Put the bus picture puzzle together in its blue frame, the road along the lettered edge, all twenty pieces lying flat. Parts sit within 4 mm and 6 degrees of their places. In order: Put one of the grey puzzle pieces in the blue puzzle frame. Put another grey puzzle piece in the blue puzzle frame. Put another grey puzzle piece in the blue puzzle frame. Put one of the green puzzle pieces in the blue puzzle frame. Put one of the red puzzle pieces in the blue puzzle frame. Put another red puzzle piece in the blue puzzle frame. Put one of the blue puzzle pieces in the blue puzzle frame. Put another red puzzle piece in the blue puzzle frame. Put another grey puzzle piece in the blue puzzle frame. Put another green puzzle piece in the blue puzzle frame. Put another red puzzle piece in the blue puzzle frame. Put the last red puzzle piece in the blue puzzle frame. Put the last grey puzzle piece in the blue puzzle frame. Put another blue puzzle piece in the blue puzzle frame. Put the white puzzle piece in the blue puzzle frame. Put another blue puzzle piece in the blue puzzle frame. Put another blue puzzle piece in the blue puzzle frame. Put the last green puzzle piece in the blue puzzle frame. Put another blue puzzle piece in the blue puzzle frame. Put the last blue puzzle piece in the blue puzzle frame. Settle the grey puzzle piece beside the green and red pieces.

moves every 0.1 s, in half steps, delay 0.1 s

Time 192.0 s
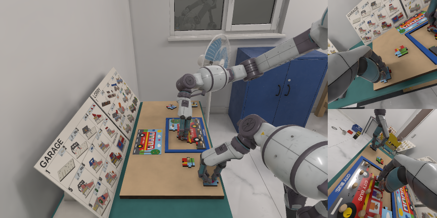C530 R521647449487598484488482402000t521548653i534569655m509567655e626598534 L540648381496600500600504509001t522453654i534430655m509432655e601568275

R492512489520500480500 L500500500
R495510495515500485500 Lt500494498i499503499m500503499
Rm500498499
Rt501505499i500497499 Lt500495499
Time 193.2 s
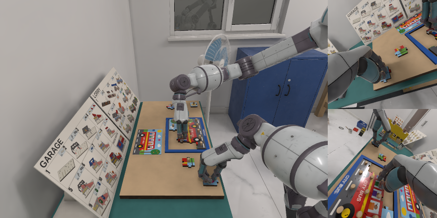C530 R520649448500600496486496401000t522548653i534569655m509567655e618595529 L540648382496600500600504509000t522452653i534430654m509433654e601568275

R502502500t500492500i500508500m500509500
Rt500492500m500509500
Rm500506500 L500498500
R500498502m500502500 L500488500
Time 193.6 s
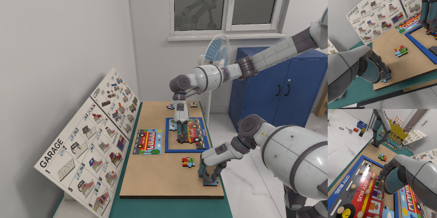C530 R520650448501600495486496401014t522541653i534576655m509575654e618595529 L540648382496600500600504509000t522452653i534430654m509433654e601568275

R500494500 L500476500
R500484500 L497462505498502500500
R500476502502502500500 L495454513498506500500e486478501
R500466510500508500500 L486458540498522498500
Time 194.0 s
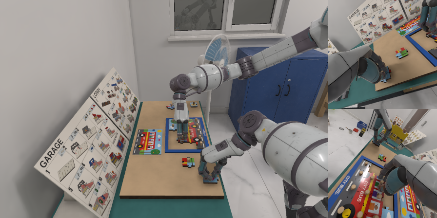C530 R520648448501600495486496401018t522539653i534577655m509578654e618594530 L539643382496600500600504508000t522452653i534430654m509433654e601567274

R501462524500520500500 L473470567495538495500
R506472558500548500500 L460484596493552495500
R509486592500576500500 L453494612493562495500e435490562
R514498609500590500500 L456498613493562497500e434486567
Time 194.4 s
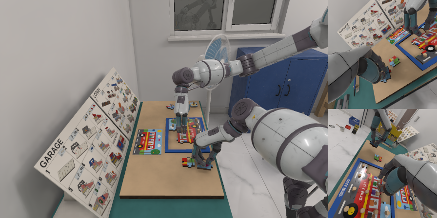C530 R521641454500600497469497405018t522539653i534577655m509577654e623592536 L534637394498600497599502483000t522452653i534430654m509433654e593564281

R515498611500592502500 L458498606494560499500e438484568
R514500609500592502500 L461500600496558499500e443484569
R512498608501592504500 L460500596496556499500e443480573
R510502610502594502500 L459500600496558501500e443478581
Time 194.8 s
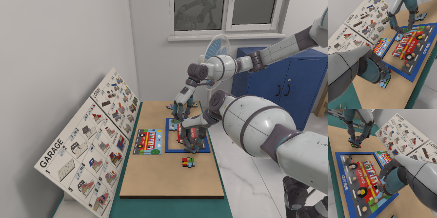C530 R524641478498600497417497445018t522539653i534577655m509577654e643592551 L526636418497600492582498442000t522452653i534430654m509433654e579561296

R512506618502600502500 L457502609494562501500e440474596
R512508618502600502500 L454502616492566502500e440470608
R510512598504584501500 L453500620495566503500e444472618
R508514568504560499500 L457502611495562505500
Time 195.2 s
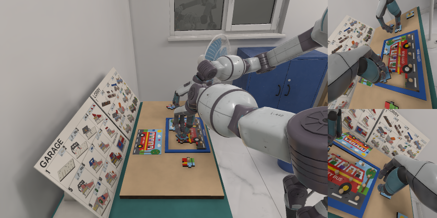C530 R526641501497600499401497512018t522539653i534577655m509577654e655596553 L517636440492599488548493413000t522452653i534430654m509433654e566555316

R503514534504532499500 L465510587497550505500
R500506512 L476516560498536502500
L488524529500518502500
L496528509
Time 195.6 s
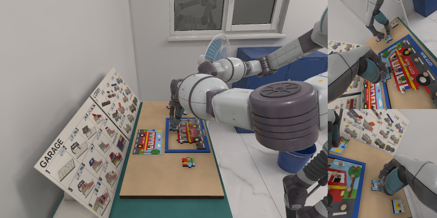C530 R527643511497600501408497539018t522539653i534577655m509577654e657600551 L509638459485598489513491401000t522452653i534430654m509433654e559553337

L500524500
L502516500
R500502500500502500500 L500508500
hold
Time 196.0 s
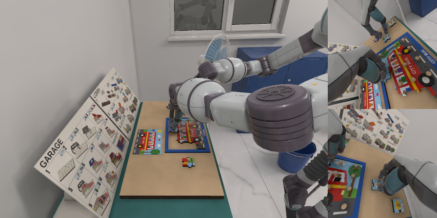C530 R527643511497600502408496539018t522539653i534577655m509577654e657600551 L508643460484598490511491401000t522452653i534430654m509433654e560557340

hold
hold
R500500500
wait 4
R500506500500498500500 L500504500500502498500
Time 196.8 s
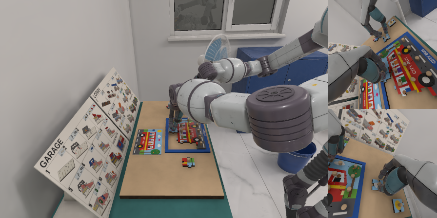C530 R527644511497600502408496540018t522539653i534577655m509577654e657600551 L508643460484598490511491401000t522452653i534430654m509433654e560557340

R500514500t500501500i500498500m500499500 L502508500498502498500
R500522500t500504500i500494500m500495500 L500508500
R498522500 L500506500
R500518500t500504500i500494500m500495500 L503504504
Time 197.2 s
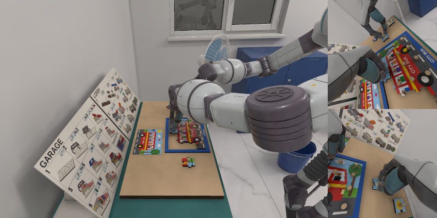C530 R527646511497600502408497539015t522540653i534575655m509576654e657601550 L509644460484598489510490401000t522452653i534430654m509433654e560557340

R500514500t500503500i500494500m500495500 L507504505
Rt500503500i499494500m500495500 L507502505e499494504
Rt500503500i499495499m500495500 L502502502502500498500
R500500502t500499500i500498499m500499500 L498506500507500493500i500504499m500501500
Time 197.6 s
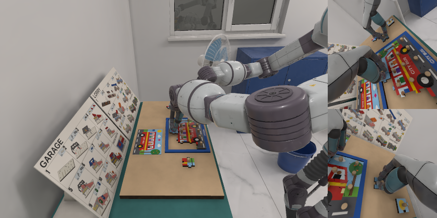C530 R527649511497600501408497539004t522544653i534567655m509569655e657602550 L509645461484598489510490401000t521452653i533430654m509433654e560557341

Rt500503499i500498499m499499499 L493512495512500487500
Rt500506498i499498499m499498498 L492512491517500482500
L490510492520500480500
Ri499497499 L493508495515500485500
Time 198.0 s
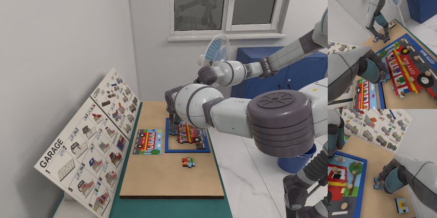C530 R527649511497600502408497539001t522545653i534566654m509568654e658602550 L508646460492600496510497401000t521453653i534432654m509434654e561561339

hold
hold
hold
hold
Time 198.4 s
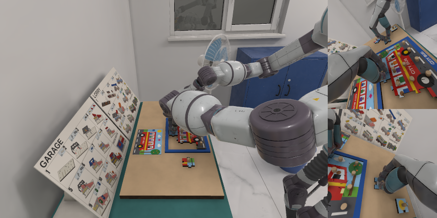C530 R527649511497600502408496539001t521546653i533565654m509568654e658602550 L508647460499600503510503401000t521452653i534431654m509433654e563565338

hold
L500502502i499501499
L502504502500498500500t500498499i499499500m500499500
Lt500504500i500495500m500494500
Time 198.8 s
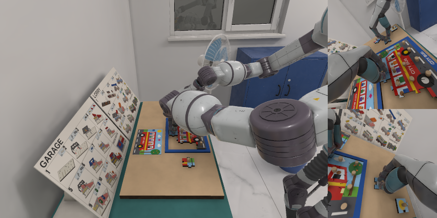C530 R527649511497600502408496539000t521546653i533565654m509568654e658602550 L508647460499600503510503401000t522452653i534431654m509433654e563565338

L502502502t500508500i500493500m500490500
Lt500509500i500494500m500490501
R500498500 Lt500506500
R500488500 L500496500t500502500m500499500
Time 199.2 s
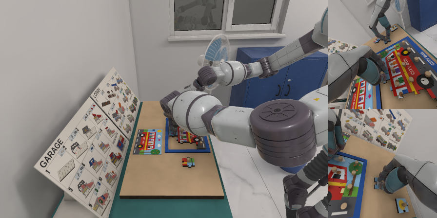C530 R527649511497600502408497539000t521546653i533565654m509568654e658602550 L508648460499600503511503401014t521459653i534424654m509424654e563566338

R500478500500498500500 L500494500
R500464498500496500500 L500486500
R498456492500490500500 L500476498
R493460475502468498500 L500466492500492500500e494472481
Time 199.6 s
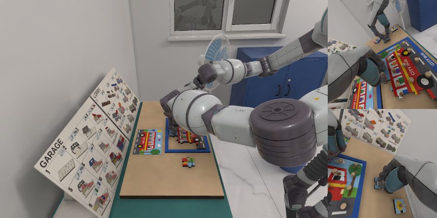C530 R527645511497600502407496538000t521546653i533565654m509568654e657600551 L508647460499600503511503401018t521461653i534423654m509423654e563565338

R490472459504444497500 L504464481500484500500
R486484452504430497500 L512474461500468500500e508480439
R485496448504424497500 L519488441500452498500e528518419
R485500446502422498500 L522496430502442500500e549558412
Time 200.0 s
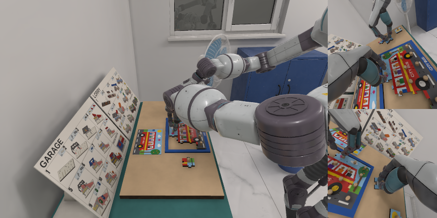C530 R525638504498600504400497504000t521546653i533565654m509568654e654594555 L509640456498600502523503403018t521461653i534423654m509423654e563559330

R485498446502422500500 L521498422500436500500e567586417
R483496446502422500500 L520498418500430500500e575592428
R484500442502418500500 L523500412500424502500e571574437
R484500440502412502500 L524498407498420502500e560552445
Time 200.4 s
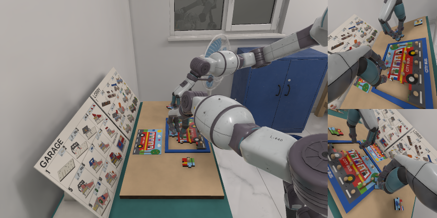C530 R522638492496600506414500449000t521546653i533565654m509568654e646587556 L514639440499600503564503423018t521461653i534423654m509423654e575575313

R483500438502410502500 L524500405498418502500e552540457
R483502436502408502500 L527506403498416502500e547538468
R480500433503404504500 L524508407498420502500e538534478
R480502431503400504500 L521512424498434500500e527528490
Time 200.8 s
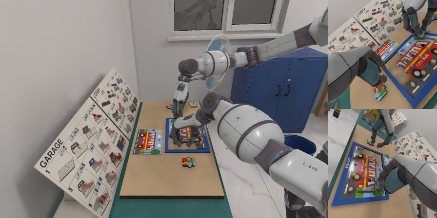C530 R518638480491599505463501407000t521546653i533565654m509568654e631585549 L519639420496600503596504473018t521461653i534423654m509423654e588584302

R481502428503398504500 L515516446496452499500
R479500429501398504500 L509512472496474499500
R479500429501396504500 L504510489
R479500429501396506500
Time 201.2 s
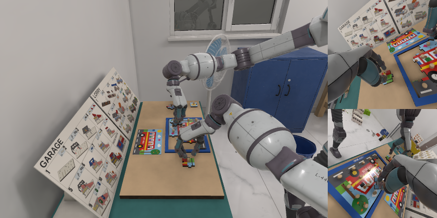C530 R514638465485599497534502406000t521546653i533565654m509568654e610582532 L522641407495600502599504509018t521461653i534423654m509423654e592589300

R480500433501404504500
R485508446500424502500 L500502500
R490516463500446502500
R496526482502472502500
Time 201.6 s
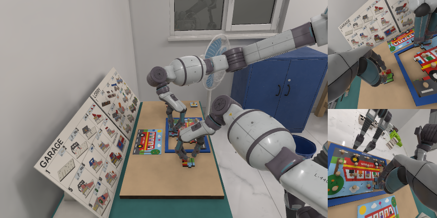C530 R510639451487598486586504448000t521546653i533565654m509568654e592576510 L522642407496600500599504509018t521461653i534423654m509423654e592589300

R499528494502490500500
R500524500
R500516500
R500508500
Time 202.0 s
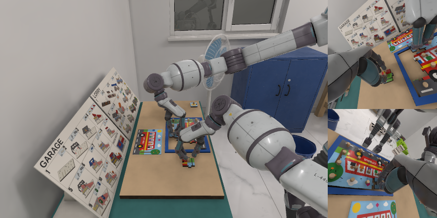C530 R509644449489598484592504460000t521546653i533565654m509568654e589576504 L522642407496600500599504509018t521461653i534423654m509423654e592589300

hold
R500500500
hold
hold
hold
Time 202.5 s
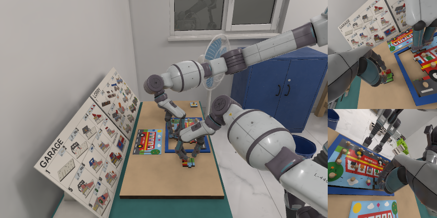C530 R509645449489598485591504460000t521546653i533565654m509568654e589577503 L522642407496600500599504509018t521461653i534423654m509423654e592589300

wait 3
R500504500498500502500 L500506500
R500506500 L500514500t500498500i500501500m500501500
R502508500 L502522500t500495500i500504500m500505500
R500506500500502500500 L500522500
R502504502 L500518500t500496500i500504500m500505500
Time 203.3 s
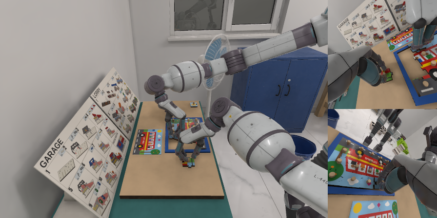C530 R509646449488598484591505460000t521546653i533565654m509568654e590577504 L522645407496600500599504509014t521459653i534424654m509425654e593590300

R505502505 L500514500t500496500i500504500m500505500
R505502505 Lt500496500i500504500m500505500
R503504504502500498500 Lt500496500i500505500m500505500
R498506498507500493500 Lt500501500i500503500m500500499
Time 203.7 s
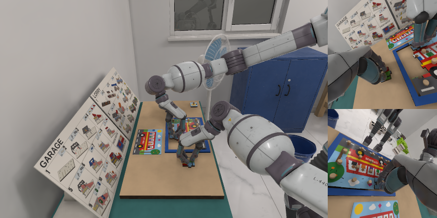C530 R510647450488598484591505459000t521546653i533565654m508568654e591578505 L522648407496600500599504509004t522454653i534430655m509431655e594591301

R494508493512500487500 L500502500t500497499i499501499m500501499
R492512489517500482500 Lt500494498i499501499m500501499
R490512490520500480500 Lt500495499i499500500m500501500
R494506493516500487500 Li500501500m500501500
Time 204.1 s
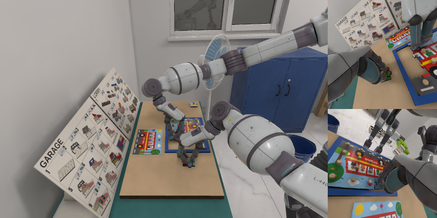C530 R509648449496600491591500459000t521545653i533564654m508567653e586575496 L522648407496600500599504509002t521454653i533431654m509432654e594591301

Li500502499
Li500503499
hold
Lt501496499i499503499m500502499
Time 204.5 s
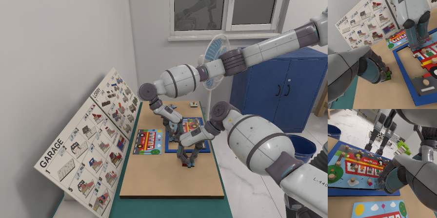C530 R509649448502600498591497459000t521545653i533564654m508568654e583573488 L522648407496600500599504509001t521453653i534430655m509432654e594591301

Lm500503499
hold
hold
R500502500500500498500t501503499m500499500
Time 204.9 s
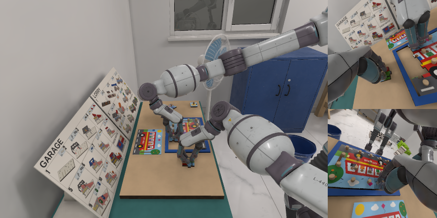C530 R509649448502600498591498459000t521546653i533564654m508568654e583573488 L522648407496600500599504509001t522453653i534431655m509433654e594591301

R500504500t500501500i500499500
R500504500502500498500t500499500i500501500m500501500
hold
Rt500499500i500502500m500502500
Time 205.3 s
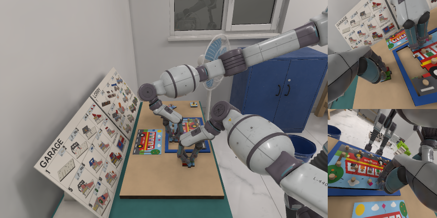C530 R509650449503600498591496459001t521544653i533564654m508568654e582573487 L522648407496600500599504509000t522453653i534431655m509433654e594591301

Rt500499500
R500496500t500497500i500504500m500503500
R500492500t500494500i500508500m500507500 L500498500
R500484500i500509500m500507500e497488513 L500488500
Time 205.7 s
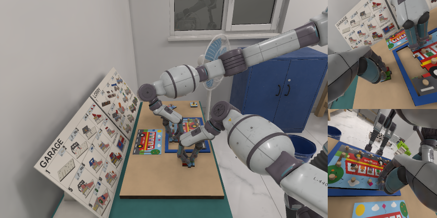C530 R509650449503600498591496459006t521543653i533567654m508570654e582572487 L522648407496600500599504509000t522453653i534430655m509433654e594591301

R500476502t501498500e496480519 L500478500
R498464511500502500500i500504500e496474529 L500464502498502500500
R501462526500506500500e499472545 L502454508498510498500
R501472563500516500500e510476569 L504458522495530497500
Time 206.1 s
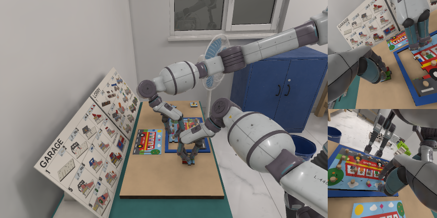C530 R509644449503600499591497459018t521538653i533576654m508577654e582569491 L522643407496600500600504509000t522453653i534430655m509433654e593590300

R500484600498528498500m501500501e523486583 L507468535493552495500t500495498e479458486
R500498629498534498500e533498591 L512488549491574496500i499503499e477456486
R500500639498536500500e537500590 L512496559489588496500t500494498i499504499e474454493
R500500641500538500500e540498584 L515500562489594496500e470456502
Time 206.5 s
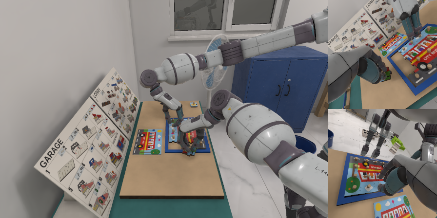C530 R509640468503600498582497443018t522539653i533577654m509577655e586566507 L524637414497600495596502474000t521453653i534430655m509433654e588582298

R500498641500538500500e538494574 L515498562490596500500e466454511
R500502641500538500500e534494565 L518500560490596502500e463454518
R500502639500538500500e530492557 L516502556492590502500e460456526
R500502639500538500500e526490546 L512506547495574503500e467468527
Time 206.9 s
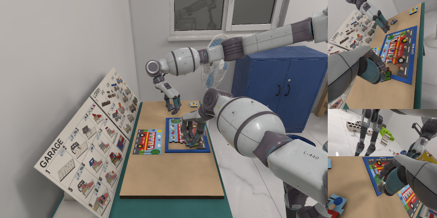C530 R509641498502600498564497423018t522539653i533577654m509577655e593565523 L527637426491599489557496418000t521452653i533431655m509433654e581573301

R499506633500536502500e519490533 L509514535496554503500e477482525
R500510608502530502500e508492517 L506524519500532500500
R500512578502522500500e499492504 L501530506
R500512539i500500501e495498497 L502528500
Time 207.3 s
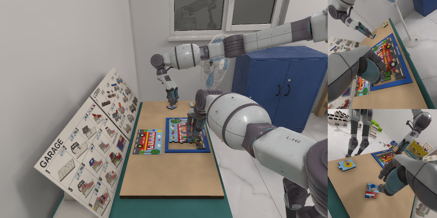C530 R509642525502600496541496409018t522539653i533577654m509577655e597563530 L529639434483598490520493402000t521452653i533431655m509433654e576568307

R498510513502504502500e498502498 L502520500
Re502498500 L500506500
L500502500
hold
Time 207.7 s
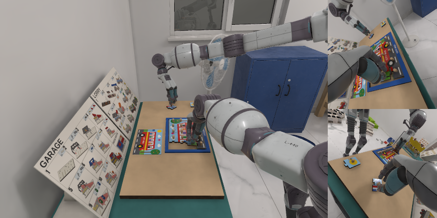C530 R509643531501600497536497407018t522539653i533577655m509577655e596562529 L529643434484598491519494402000t521452653i533431655m509433654e576570307

hold
hold
hold
hold
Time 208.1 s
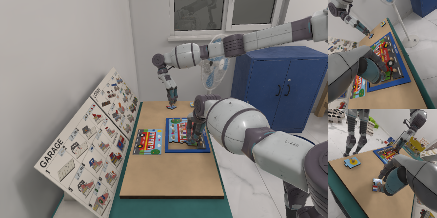C530 R509643531501600497536497407018t522539653i533577655m509577655e597562529 L529643434484598491519494402000t521452653i533431655m509433654e576570307

hold
hold
R500506500500498498500 L500504500498502500500
R502514500i500497500m500497500 L500506500
R500522500t500504501i500494500m500494500 L500508500
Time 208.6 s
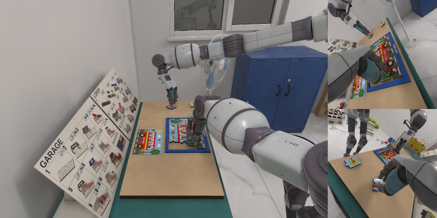C530 R509644530502600497537497407018t522539653i533577655m509577655e596562528 L529644434484598490518493402000t521452653i533431655m509433654e576570307

R500524502t500504500i500493499 L500508500
R500520500t500505500i500493499m500494499 L503504504
R500514500t500505500i500494500m500494500 L505502505
R500508500m500494500 L505502505
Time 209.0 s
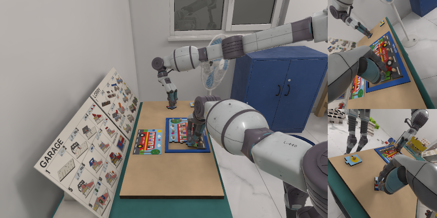C530 R509649531502600497537496407006t522543653i534569654m509570654e593563523 L529645435484598490518493402000t521453653i533431655m509433654e576571308

Rt500501500i500499500m500499500 L503504504502500498500
Rt500504499i500499499m499500499 L500504498507500493500t502495499
Rt500506497i499498498m499499498 L494508493512500487500
Rt500505498i499498499 L492512489517500482500
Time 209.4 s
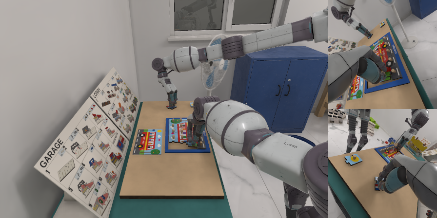C530 R509649531502600497537497407002t522545653i534567655m509568655e593563522 L530646435487599493518495402000t521453653i533431655m509434654e577571308

Rt500506498i499496499m500496499 L492512489520500480500
L494508493513500485500
hold
hold
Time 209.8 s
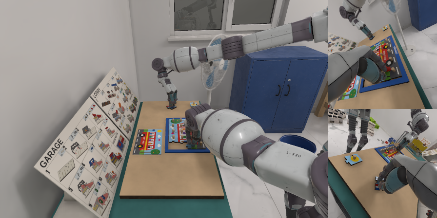C530 R509649530502600497537497407000t521546653i533566654m509567654e593563522 L529648433499600503518504402000t522453653i533431655m509434654e579573305

L500500500
hold
hold
hold
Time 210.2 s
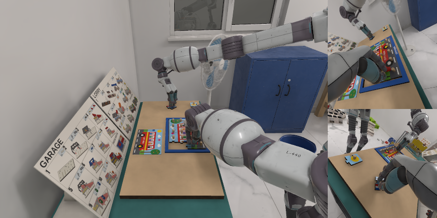C530 R509649531502600497537497407000t521546653i533566654m509567654e593563522 L529648434499600503518503402000t522453653i533431655m509434654e579573305

L500500502502500500500t501496499i500503499m500501500
R500498500 L500502502504500499500t500499500i500501500m500501500
R500490500 L500502502t500501500i500499500m500499500
R500478500
